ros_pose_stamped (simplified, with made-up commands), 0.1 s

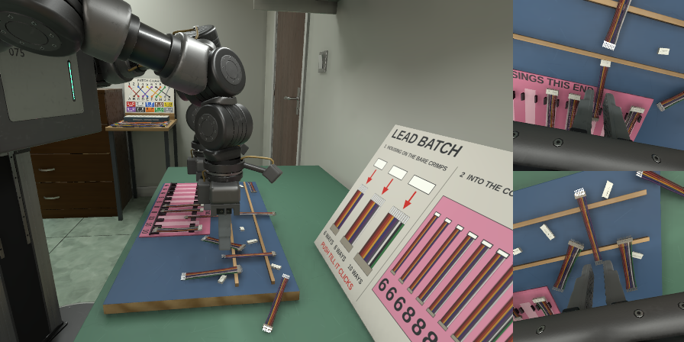R 611 -161 63, 0 0 -100, 30 -95 0, 15. L 521 10 58, 0 0 -100, 30 -95 0, 15. Camera 750 -638 339, -16 95 -28, 98 18 2
right_pose: {position: {x: 0.6110, y: -0.1612, z: 0.0626}, orientation: {x: -0.988, y: -0.154, z: 0.000, w: 0.000}}
right_gripper: {position: 0.0151}
left_pose: {position: {x: 0.5212, y: 0.0098, z: 0.0578}, orientation: {x: 0.988, y: 0.154, z: 0.002, w: 0.000}}
left_gripper: {position: 0.0146}

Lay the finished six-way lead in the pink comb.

right_pose: {position: {x: 0.6110, y: -0.1612, z: 0.0622}, orientation: {x: -0.988, y: -0.154, z: 0.000, w: 0.000}}
left_pose: {position: {x: 0.5213, y: 0.0083, z: 0.0516}, orientation: {x: 0.986, y: 0.167, z: 0.002, w: 0.000}}
